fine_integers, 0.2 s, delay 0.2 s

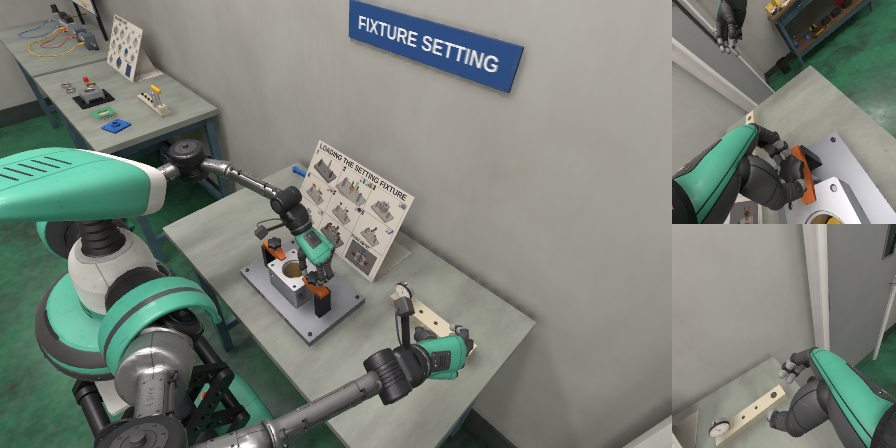R 437 -526 288, 59 49 -64, 64 -77 1, 44, tips 15 17 124, 24 76 125, 7 77 125, -10 40 66, -21 39 59. L 418 -169 154, 1 1 -100, -8 100 0, 34, tips 26 -19 124, 24 -70 126, 5 -66 126, -11 -43 56, -22 -42 51. Base. Camera 8 -691 963, 50 53 -68, 73 -68 0
43650,-52607,28788,-24575,-9017,-11499,4448,1500,1698,12440,2353,7632,12494,652,7660,12516,-976,4021,6565,-2150,3923,5936,41798,-16870,15417,-1285,31298,75,3364,2576,-1922,12447,2402,-6986,12606,505,-6586,12552,-1050,-4301,5576,-2204,-4163,5099,0,0,0

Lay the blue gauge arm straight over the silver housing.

43641,-52610,28792,-24574,-9016,-11500,4457,1508,1681,12442,2353,7670,12541,648,7630,12526,-979,3983,6555,-2106,3919,5940,41788,-16895,15402,-1232,31300,83,5011,1667,-1445,12430,2401,-7986,12506,617,-7879,12551,-1039,-4106,6091,-2132,-3907,5719,-4,-1,1
